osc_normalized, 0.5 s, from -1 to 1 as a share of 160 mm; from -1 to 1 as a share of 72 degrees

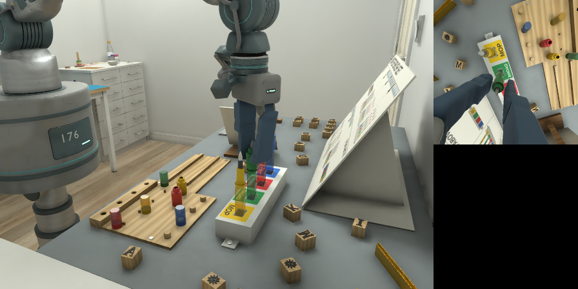R 733 -95 121, 0 2 -100, -81 58 1, 27. Base. Camera 915 -613 336, -40 85 -34, 91 42 -2

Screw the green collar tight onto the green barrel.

[-0.004, -0.031, -0.004, -0.006, -0.002, 0.340, 0.41, 0.000, 0.000, 0.000]
